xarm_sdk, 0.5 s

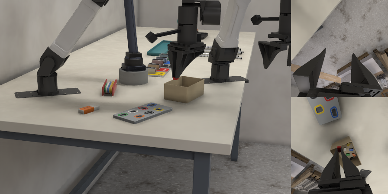R 261 46 84, 1 0 -100, -91 -41 0, 9. L 397 297 130, 1 3 -100, -4 100 3, 75. Camera 1514 -483 407, -91 32 -28, 33 95 1
right.set_servo_cartesian([261.3, 46.0, 84.4, -179.7, -0.3, -65.5])
right.set_gripper_position(102)
left.set_servo_cartesian([397.3, 297.0, 130.4, 178.5, 0.9, -177.7])
left.set_gripper_position(850)

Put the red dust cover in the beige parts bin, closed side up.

right.set_servo_cartesian([252.4, 64.2, 77.4, -180.3, -0.6, -49.6])
right.set_gripper_position(55)
